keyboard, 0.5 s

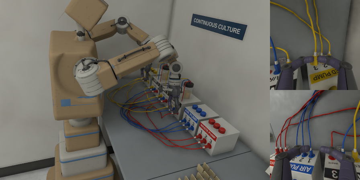R 238 554 853, 5 96 -27, -16 27 95, 24, tips 0 -20 131, 0 20 131. L 100 560 1278, -10 96 26, -33 -28 90, 7, tips 0 13 129, 0 -10 130. Base. Camera 635, 3 46 89, 100 -7 0

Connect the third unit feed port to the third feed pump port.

R> a1 w1 x1 L> a1 w1 x7 B 0 0 0.1
